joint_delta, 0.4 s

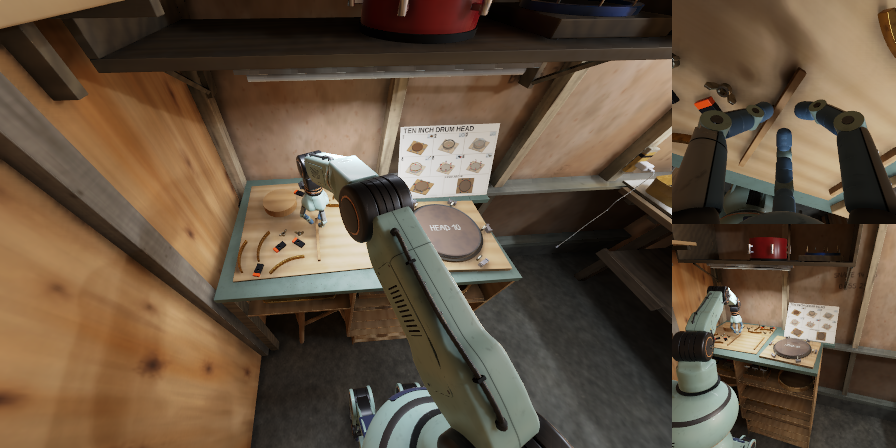R joints -20 58 51 -3 64 109, 617 226 57, -1 0 -100, 3 -100 0, 27, tips 0 -21 147, 19 10 147, -18 11 146. Torso joints 281. Base. Head -5 50. Camera 48 203 708, 64 -6 -77, -9 -100 0

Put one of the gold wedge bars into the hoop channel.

R501527501499472506501t500500500i500500500m500500500 E500500
